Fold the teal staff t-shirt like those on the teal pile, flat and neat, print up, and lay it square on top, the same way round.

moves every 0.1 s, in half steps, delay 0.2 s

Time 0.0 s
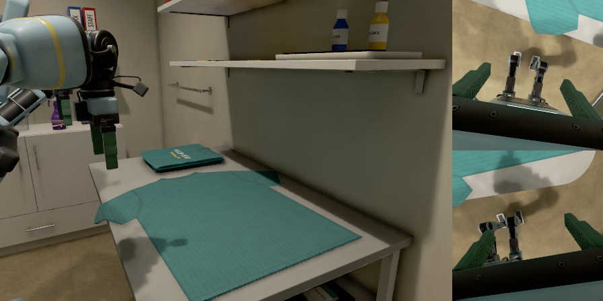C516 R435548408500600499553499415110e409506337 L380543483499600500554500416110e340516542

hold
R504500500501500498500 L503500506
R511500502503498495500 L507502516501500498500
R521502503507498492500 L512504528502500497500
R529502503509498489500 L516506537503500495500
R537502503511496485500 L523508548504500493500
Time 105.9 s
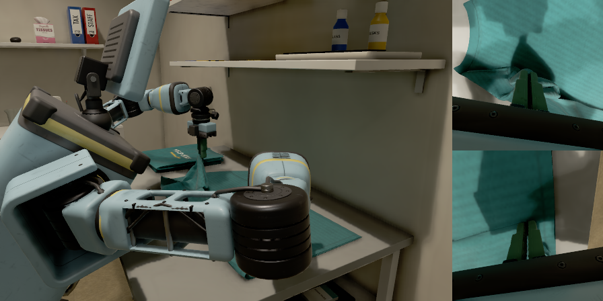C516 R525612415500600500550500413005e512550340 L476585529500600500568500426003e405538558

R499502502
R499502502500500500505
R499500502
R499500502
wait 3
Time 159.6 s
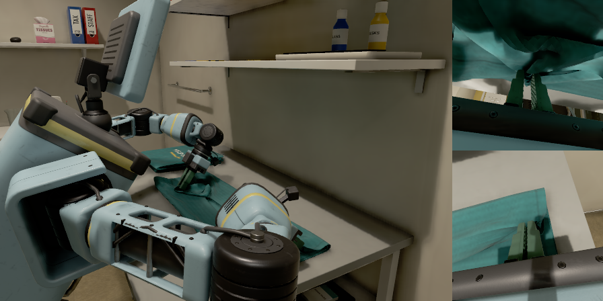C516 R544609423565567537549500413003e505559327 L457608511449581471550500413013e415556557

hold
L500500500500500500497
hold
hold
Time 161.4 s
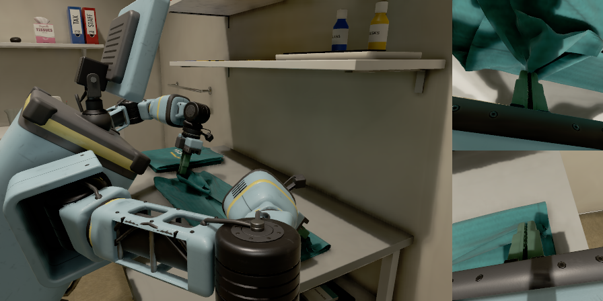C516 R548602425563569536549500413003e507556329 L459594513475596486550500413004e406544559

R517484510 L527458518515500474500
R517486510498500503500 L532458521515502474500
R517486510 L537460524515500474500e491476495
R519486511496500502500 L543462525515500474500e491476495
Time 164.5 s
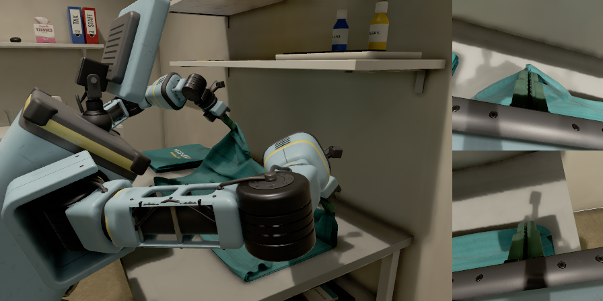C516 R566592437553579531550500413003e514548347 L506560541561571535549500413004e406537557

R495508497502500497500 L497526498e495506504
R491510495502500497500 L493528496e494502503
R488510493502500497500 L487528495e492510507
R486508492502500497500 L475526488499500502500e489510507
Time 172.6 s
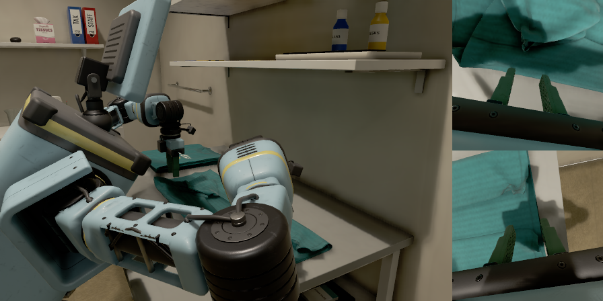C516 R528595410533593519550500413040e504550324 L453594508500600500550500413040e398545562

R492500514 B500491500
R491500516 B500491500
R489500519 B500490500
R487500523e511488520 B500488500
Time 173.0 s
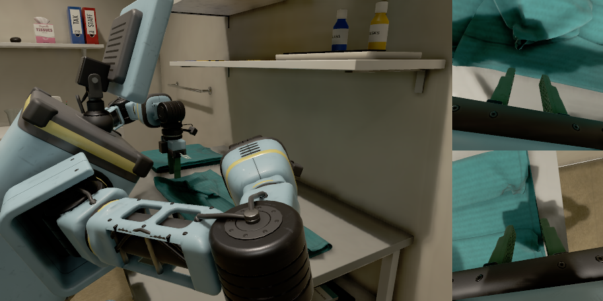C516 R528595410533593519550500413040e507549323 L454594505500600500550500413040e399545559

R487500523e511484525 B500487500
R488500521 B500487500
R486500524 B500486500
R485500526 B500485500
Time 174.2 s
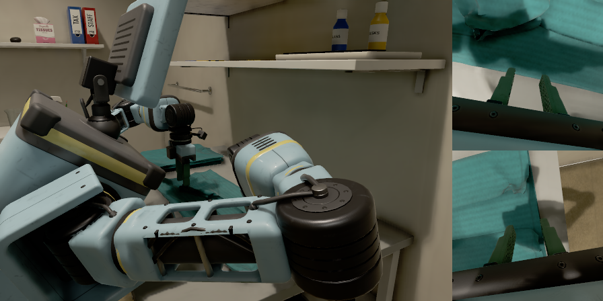C516 R528595411533593519550500413040e524543325 L464594488500600500550500413040e409545543

R483502529 B500483500
R483500529 B500483500
R484498528 B500484500
R484500528 B500484500
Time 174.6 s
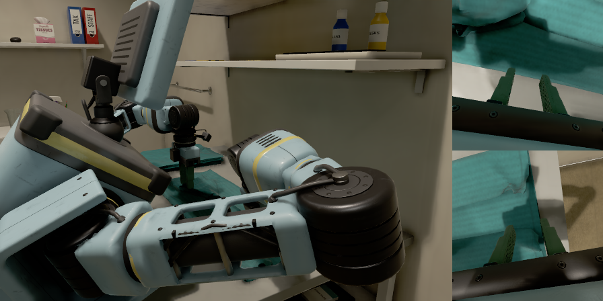C516 R528595411533593519550500413040e530541326 L468594482500600500550500413040e412545536

R484500528 B500484500
R485500526 B500485500
R484500523 B500486500
R484500523 B500486500
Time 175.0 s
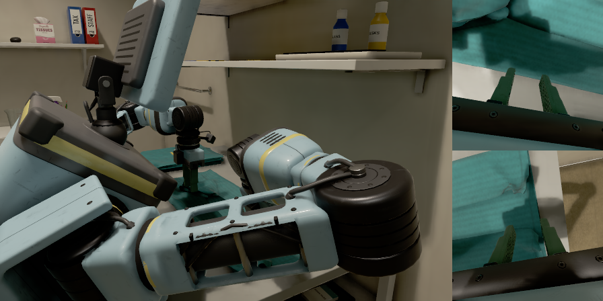C516 R528595411533593519550500413040e535539328 L471594476500600500550500413040e416545530

R486500524e500488528 B500487500
R489500524 B500488500
R488500521 B500488500
R487500518 B500489500
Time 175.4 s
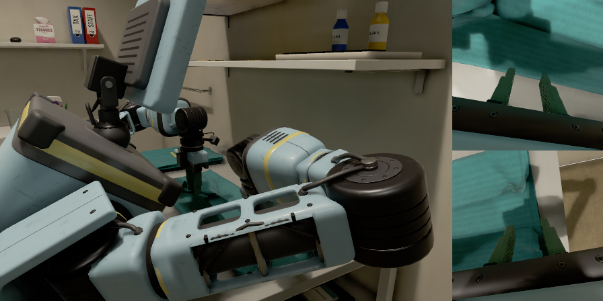C516 R528595411533593519550500413040e538538329 L474594470500600500550500413040e419545524

R491500516 B500490500
R491500516 B500491500
R492500514 B500492500
R493500512 B500494500
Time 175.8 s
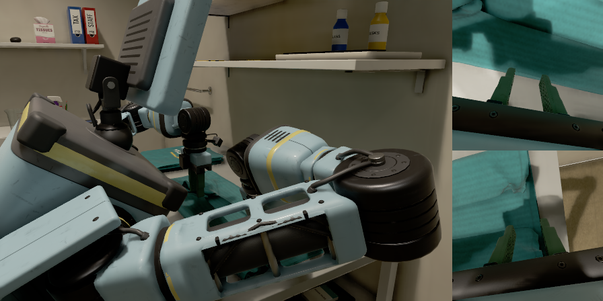C516 R528595411533593519550500413040e541537331 L477594466500600500550500413040e422545519

R494500510 B500495500
R496500507 B500496500
R497500505 B500497500
R498500503 B500498500
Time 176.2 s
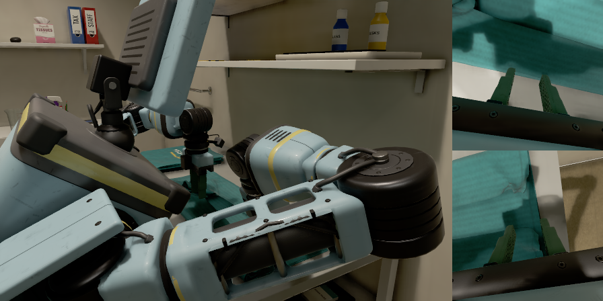C516 R528595411533593519550500413040e542536331 L478594464500600500550500413040e423545518

hold
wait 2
R498500503 B500499500
R496500507 B500496500
R493500512 B500493500
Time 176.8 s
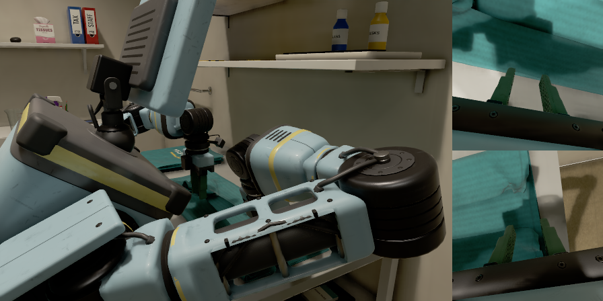C516 R528595411533593519550500413040e543536331 L478594463500600500550500413040e423545517

R491500516 B500490500
R488500521 B500488500
R487500523 B500486500
R487500523 B500486500
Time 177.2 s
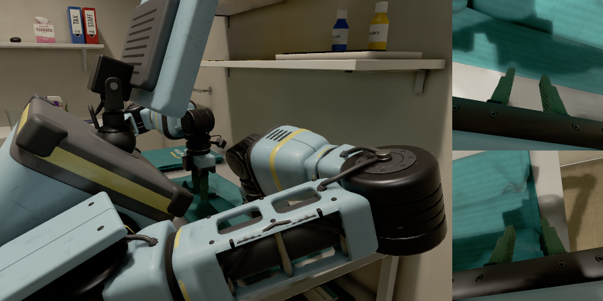C516 R528595411533593519550500413040e544536332 L479594461500600500550500413040e425545515

R488500521 B500487500
R488500521 B500488500
R489500519 B500489500
R492500514 B500492500
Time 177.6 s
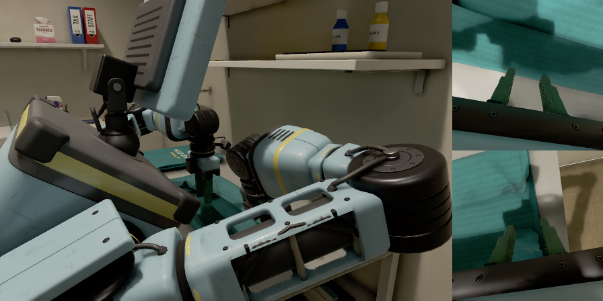C516 R528595411533593519550500413040e546536333 L482594456500600500550500413040e428545509

R495500509 B500495500
hold
hold
hold
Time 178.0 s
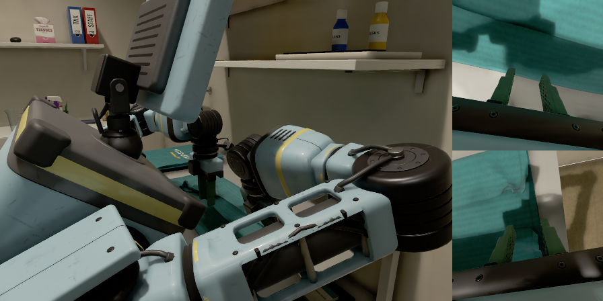C516 R528595411533593519550500413040e547536334 L484594452500600500550500413040e429545506

hold
hold
R497500498 L512500502
R494500494 L526500503501500498500
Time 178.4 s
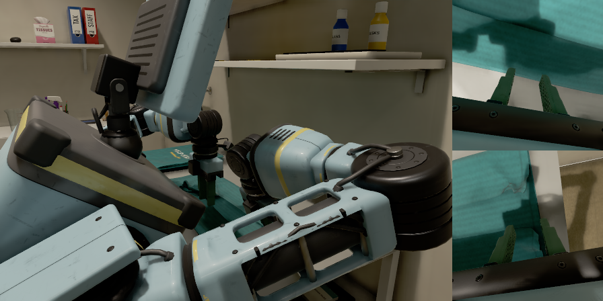C516 R528595411533593519550500413040e547536334 L484594453500600500550500413040e429545506

R492500493501500503500 L541500505504500498500
R489502491 L553500505504500498500
R486504488501500503500 L566500506504500498500
R485504487501500503500 L576500504505500496500
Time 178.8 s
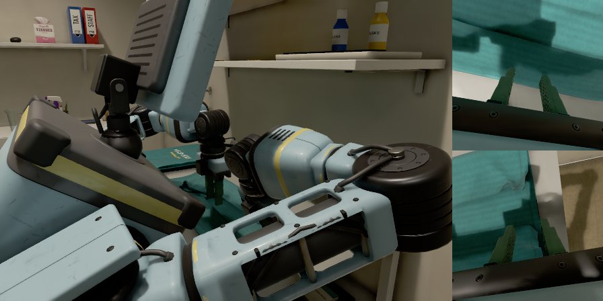C516 R527595410532593519550501413040e547536333 L491594454501600501550501413040e433545505

R485504487501500503500 L579502499506500497500e554494474
R485504487500500504500 L578504496506500497500e555490469
R485506487 L577502491506500494500
R486508488501500503500 L572502486506500494500
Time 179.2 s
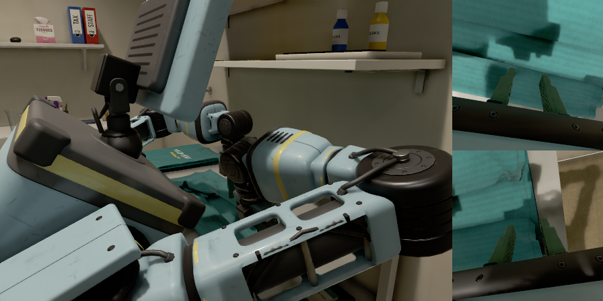C516 R523596407530593520550502413040e548536332 L507595454503600505550503413040e444545500

R488508489501500503500 L567504480506500497500
R488506489501500503500 L562504476505500496500
R490506490500500504500 L560504472506502494500
R489508491501500505500 L558508467506502494500
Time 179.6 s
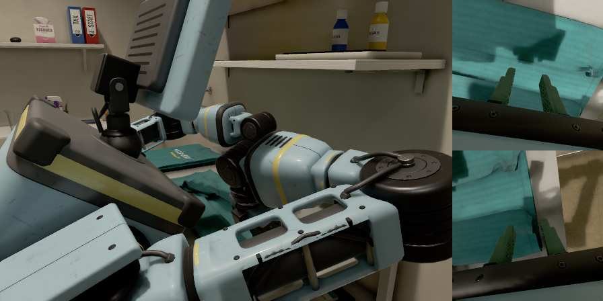C516 R520598404528594520549504413040e548537331 L523595451505599509550505414040e457544492

R491510492 L559512462506500494500
R491512492502500504500 L558516459506500494500e546500448
R491514492501500505500 L560518456506500494500e546500443
R492516493501498505500 L559520453506502494500
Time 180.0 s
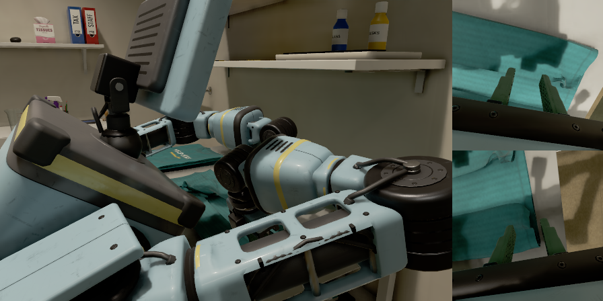C516 R518599402525594521549506413040e549539329 L536597443509599513550507413040e467545482

R494516494500498504500 L557522449506502494500
R494518494500500504500 L550524448506500494500
R494518494501500505500 L542522450506500494500
R496514495 L534518457505500496500
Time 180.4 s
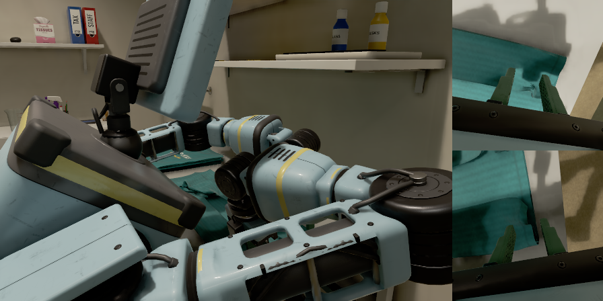C516 R517603401522595521550508414040e550541328 L549602433513598518549509413040e477546469

R498510499501500503500 L525512468
R497508501 L517510478502500497500
L510506487
hold
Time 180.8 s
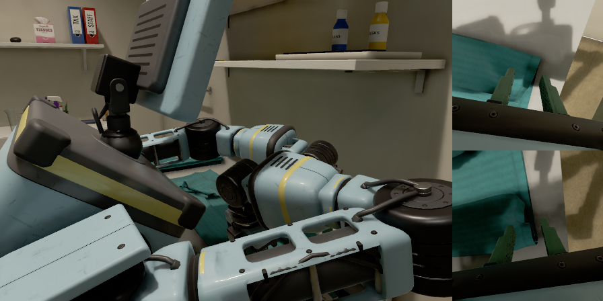C516 R516606400519596522549510414040e551544327 L556606424515597520550510414040e484549457

hold
hold
R500506500e500496500 L501506503e500496500
R500512500 L501512503
R501516503 L500518504
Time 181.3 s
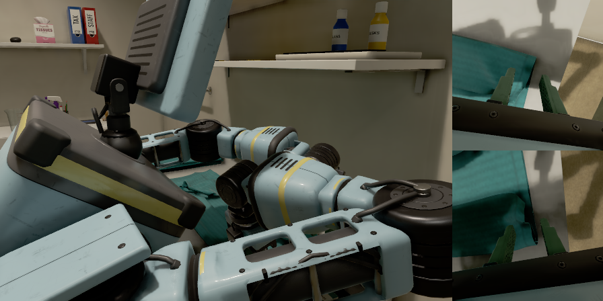C516 R516606400519596522549510414040e551544327 L556606423516596521550510414040e484550456

R501518503 L500522504
R501518503 L500522504
R501518503 L498522503
R499518502 L498518503
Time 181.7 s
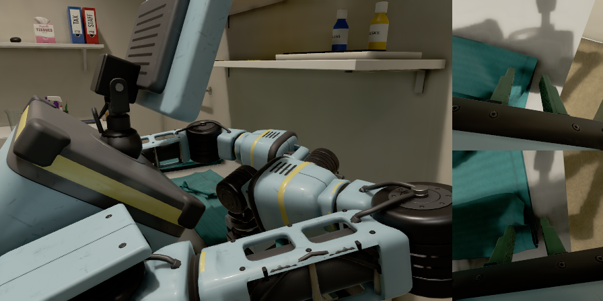C516 R516610400519596522549510414040e551545327 L556610424516596521550510414040e484551456

R499514502 L501514503
R499510502 L501508503
hold
L500504500
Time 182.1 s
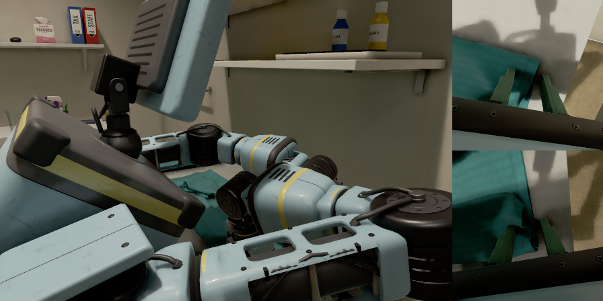C516 R516612401519596522549510414040e551547328 L556614425516596521550510414040e484553457

hold
R500510500501500503497 L500504500499500502497
hold
R499508502503500502500 L501504503502500501497
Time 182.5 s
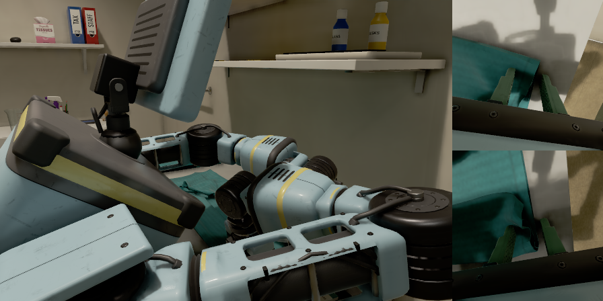C516 R516612401520596522549509414040e551547329 L556614425516596521550510414039e484553457

R497508505503500502497 L500504504503502502500
R497508505504500505500 L500504504503500502497
R496508507 L497506505503500502500
R495508509507500504500 L496506507503500502497
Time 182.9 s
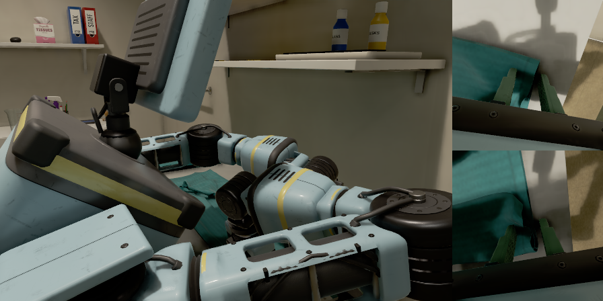C516 R516612401520596522549510414037e551547328 L556614425516596521549511414032e485554457

R494508510507500504497 L496506507505500503500
L498506508505500503497
R493508512506498506500 L497506510504500505500
R493508512508498507497 L496506511504500505497
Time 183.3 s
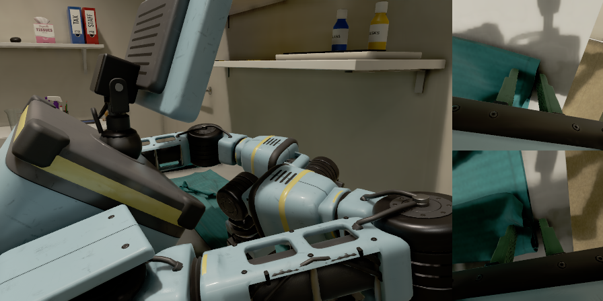C516 R516612401519595524549512414036e551548328 L556614425515596524549513414029e485553456

R494510510509500505500 L497506510505500503500
R494510510509500505497 L497506510505500503497
R493510512 L496506511505498503500
R492510514508500507500 L496506511505498503497
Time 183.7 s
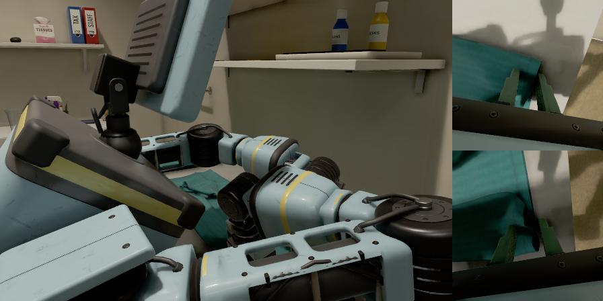C516 R516612401518595526549514414035e551548327 L556614425514596525549516414025e485553455

L496506511505500503500
R492510514508498507500 L497508510504500505497
R491510516509498505500 L497508510504500505500
R492512514509500505497 L496508511505500503497
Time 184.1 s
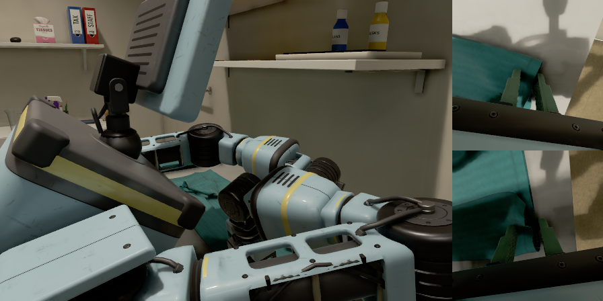C516 R515612401517595527548516414036e552549326 L555614426513595527549518415021e485553455

R492512514508500507500 L496508511507500504500
R491512516509498508500 L496508511507498504497
R490512517 L495508513
R490512517509500508500 L495508513504500505497
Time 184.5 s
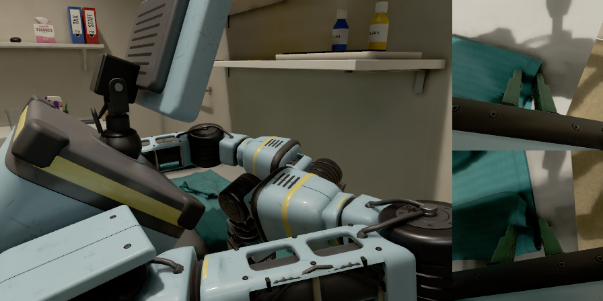C516 R515612402516594529548518414035e552549325 L555614426511595530548521415018e486553454

R493512517508500507500
R495512513507500504497 L497508510503500502497
R495514513507498504500
L499508509501500503497
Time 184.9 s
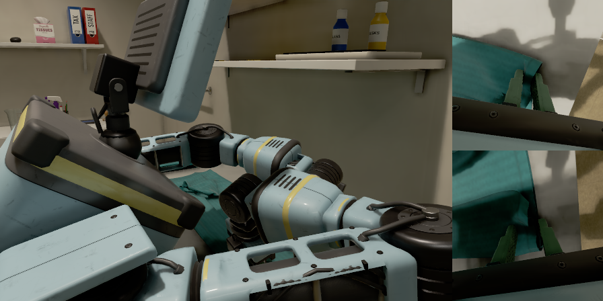C516 R514612403514594531548521415034e552550325 L554614427510594531548523415014e486553453

hold
L499508509502500501497
hold
L500506507502498501497
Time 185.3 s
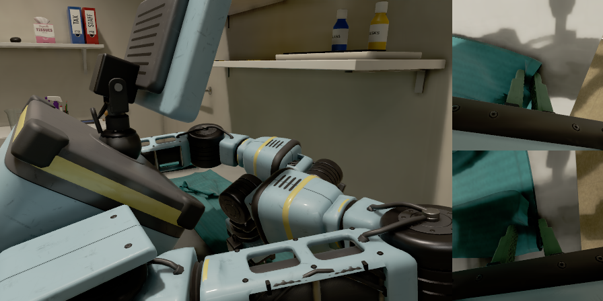C516 R514612403514594531548521415034e552550324 L554614427510594531548523415011e486553453

hold
L500506504
hold
L500506504500500500497
hold
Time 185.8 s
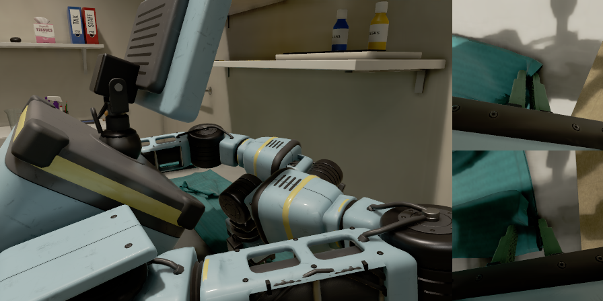C516 R514612403514594531548521415034e552550325 L554614427510594532549524416008e486553453

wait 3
L501508503499500502507
hold
hold
R500510504495500497497e499492513
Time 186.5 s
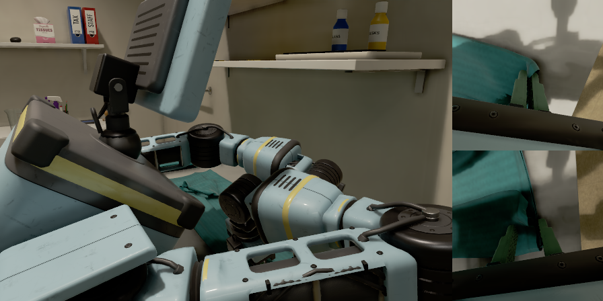C516 R514612403514594531548521415034e552550324 L554614428509594533549524416005e486553453

R505508496486500492500e494480527
R504506498490500494497 L501506503
R503504499498500499497
R502504501503500502497
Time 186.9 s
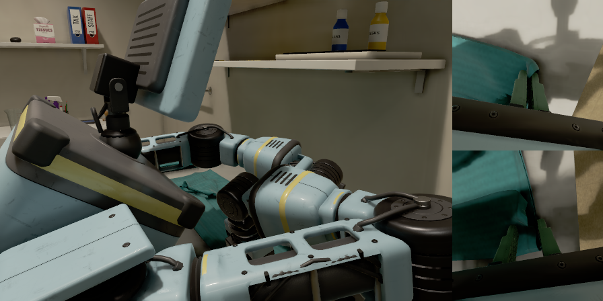C516 R515612402517595526549514414031e551548328 L554614428509594532549524416005e486553453

R500504504505500503497
R499504506504500505500
R499504506504500505497
R498504508505500503497
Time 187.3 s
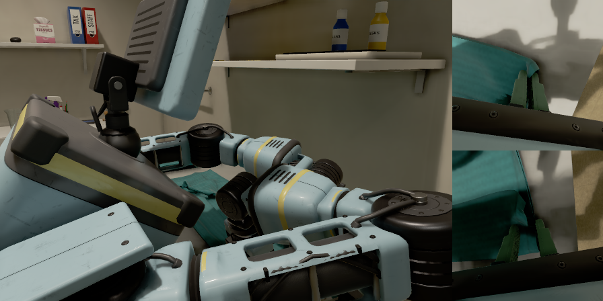C516 R515612402518595526549514414026e551548328 L554614428509594532549524416005e486553453

R496504507505500503497
R497504505505500503500
R497504505505498503497
R496504507505498503500
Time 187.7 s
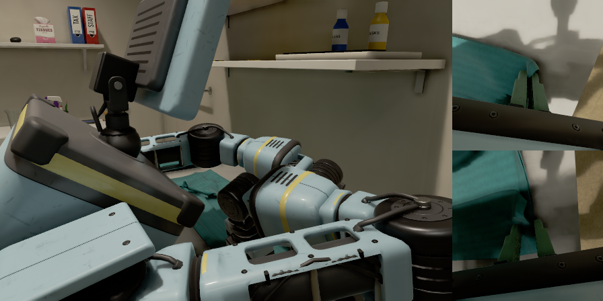C516 R514612403516595528548518414022e552549326 L554614428509594532549524416005e486553453

R498504508505500503497
R498506508505500503500
R499504506505500503497
R498506508505500503500
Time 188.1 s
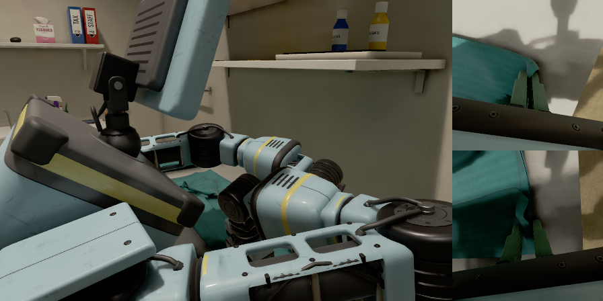C516 R514612403514594530549520415018e552550326 L554614428509594532549524416005e486553453

R498504508505500503497
hold
R500504504503500502497
R501506503502500501500
